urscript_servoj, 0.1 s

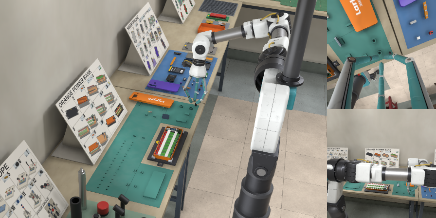R joints 60 94 -80 100 -92 69 -29, 361 -518 52, 0 1 -100, -81 -59 -1, 19, tips 0 -16 199, 14 8 200, -14 8 199. Torso joints 405. Base. Camera 65 1356 1227, 19 -81 -55, -96 -27 6
servoj([1.0493, 1.6339, -1.3976, 1.7473, -1.6031, 1.2045, -0.5108])
rq_move(227)
set_thumb([0.000, -0.016, 0.199])
set_index([0.014, 0.008, 0.200])
set_middle([-0.014, 0.008, 0.199])
set_torso([0.405])
set_base([0.000, 0.000, 0.0000])

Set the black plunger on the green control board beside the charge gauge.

servoj([1.0306, 1.6552, -1.4058, 1.6875, -1.5821, 1.1721, -0.4878])
rq_move(226)
set_thumb([0.000, -0.016, 0.200])
set_middle([-0.015, 0.008, 0.199])
set_base([0.000, 0.000, -0.0002])
